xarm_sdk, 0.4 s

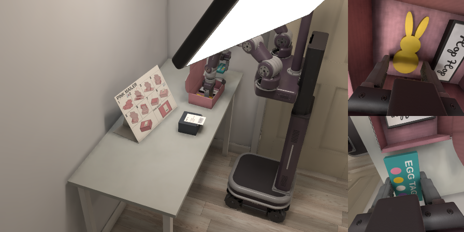R 423 -175 136, 1 0 -100, 100 -4 1, 56. L 436 44 31, 1 -1 -100, -4 -100 1, 68. Base. Camera -169 2042 1461, 31 -73 -61, -92 -39 0
right.set_servo_cartesian([423.1, -174.8, 136.0, 179.5, 0.0, 87.5])
right.set_gripper_position(502)
left.set_servo_cartesian([436.1, 44.4, 30.7, 179.6, -0.6, -2.2])
left.set_gripper_position(616)
base.move(0.0, 0.0, 0.0)

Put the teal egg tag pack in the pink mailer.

right.set_servo_cartesian([423.0, -174.9, 136.2, 179.5, 0.1, 87.5])
right.set_gripper_position(417)
left.set_servo_cartesian([435.4, 46.1, 97.9, 179.6, -0.6, -1.9])
base.move(-0.1, -0.1, 0.0)
